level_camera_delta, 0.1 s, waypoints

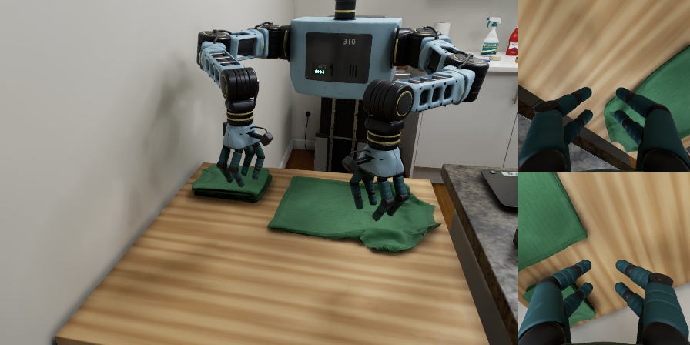R -46 416 865, 0 100 0, -66 0 -75, 32, tips 19 -24 131, 19 24 131, -19 24 131, -19 -24 131. L 229 414 708, 0 100 0, -48 0 88, 32, tips 18 24 131, 19 -24 131, -19 -24 131, -19 24 131. Base. Camera 1425, -1 43 90, 100 2 0

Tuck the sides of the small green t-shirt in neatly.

R509503501500500500501t500500501i500500500m500500500r500500500 L506503507500502500498t500497499i500503499m500504499r500496499 B500500500
